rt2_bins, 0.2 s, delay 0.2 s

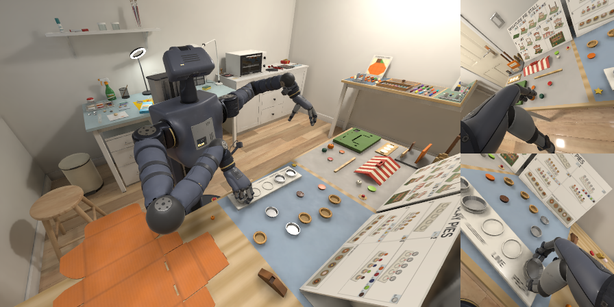R 378 -61 34, 0 0 -100, 100 -5 0, 42, tips 15 17 125, 24 74 125, 6 74 126, -10 40 63, -21 39 57. L 380 450 170, 0 0 -100, -98 -21 0, 96, tips 15 12 123, 21 -106 124, 4 -106 125, -13 -107 122, -28 -104 102. Base. Camera 701 -494 621, -54 62 -57, 76 64 -3

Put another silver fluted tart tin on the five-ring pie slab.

0 128 128 126 128 128 128 142 128 125 128 128 129 128 128 129 128 128 128 128 128 128 128 128 128 128 128 128 128 0 128 128 128 128 128 128 128 128 128 128 128 128 128 128 128 128 128 128
